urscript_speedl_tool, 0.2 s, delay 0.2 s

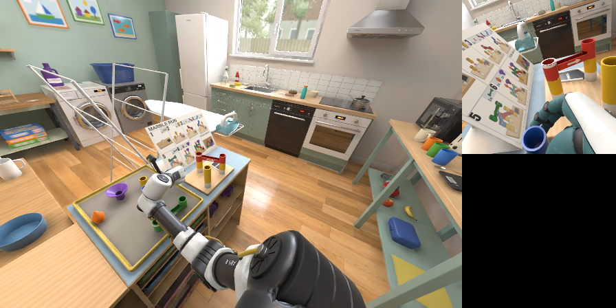R -264 517 581, -53 60 60, 75 0 66, 29, tips 14 23 124, 24 67 125, 6 69 125, -10 42 57, -22 41 52. Base. Head -57 31. Camera 1420, 3 55 83, 100 -6 0

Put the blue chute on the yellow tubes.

speedl(in_tool([0.071, 0.112, -0.069, 0.50, 0.02, -0.42]), a=5)
rq_move(216)
set_thumb([0.000, 0.000, 0.000])
set_index([0.000, 0.000, 0.000])
set_middle([0.000, 0.000, 0.000])
set_ring([0.000, 0.000, 0.000])
set_little([0.000, 0.000, 0.000])
set_base([0.000, 0.000, 0.00])
set_head([0.00, 0.00])
